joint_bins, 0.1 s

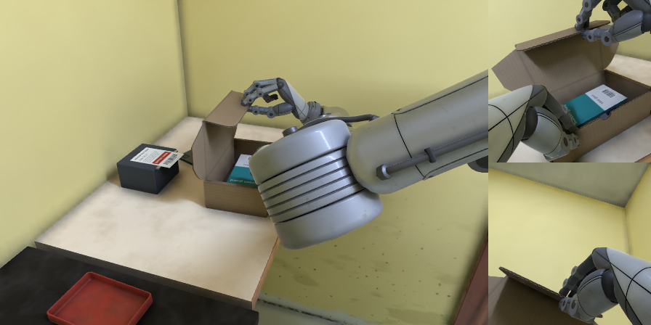R joints 1 8 -14 96 -1 20 14, 655 -179 215, 92 34 -21, 22 1 98, 0, tips 17 41 134, 25 57 135, 8 59 135, -11 46 60. L joints 59 27 -100 102 2 -63 126, 565 -80 71, 9 -35 -93, -99 3 -11, 0, tips 17 -43 134, 23 -57 135, 7 -56 135, -11 -47 60. Torso joints 931. Base. Camera 378 637 544, 29 -82 -50, -94 -33 -1

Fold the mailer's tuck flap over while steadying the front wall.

127 129 127 134 127 121 130 0 128 128 128 128 128 128 128 128 128 128 128 128 128 128 128 128 128 128 128 0 128 128 128 128 128 128 128 128 128 128 128 128 128 128 128 128
